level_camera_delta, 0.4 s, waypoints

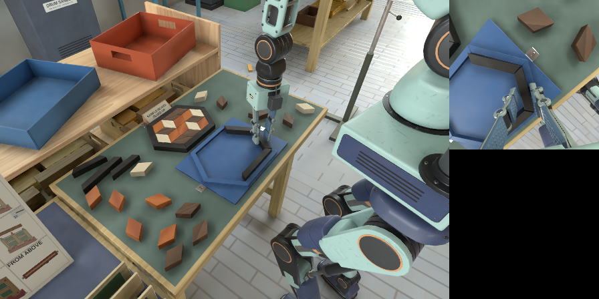R 112 592 647, -1 100 -1, 92 1 39, 26. Base. Camera 1343, 0 71 70, 100 0 0

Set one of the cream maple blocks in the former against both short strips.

R500495500500500499507
